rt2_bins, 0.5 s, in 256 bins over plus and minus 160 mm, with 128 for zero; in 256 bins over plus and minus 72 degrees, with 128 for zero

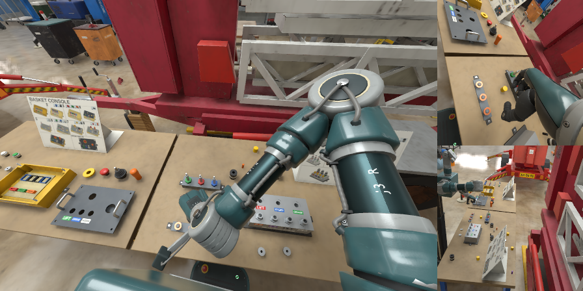R 248 120 202, 0 0 -100, 69 72 0, 22, tips 16 21 108, 17 71 107, 6 44 74, -10 40 66, -22 39 59. Base. Camera 129 15 698, 64 13 -76, 19 -98 0

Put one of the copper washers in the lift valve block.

0 130 108 37 128 128 152 190 128 126 127 127 133 129 128 128 128 128 128 129 127 128 129 128 128 128
